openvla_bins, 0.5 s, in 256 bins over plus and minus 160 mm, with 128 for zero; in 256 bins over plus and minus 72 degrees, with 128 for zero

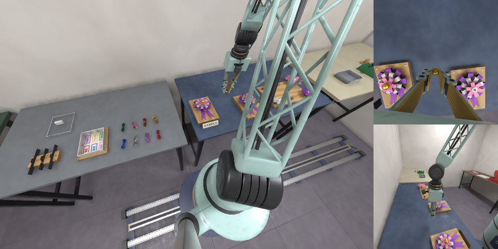R 281 -249 875, 0 54 84, 100 -3 2, 21. Base. Camera 689, 0 -54 -84

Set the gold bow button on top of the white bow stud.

204 138 103 128 128 128 23 128 128 128
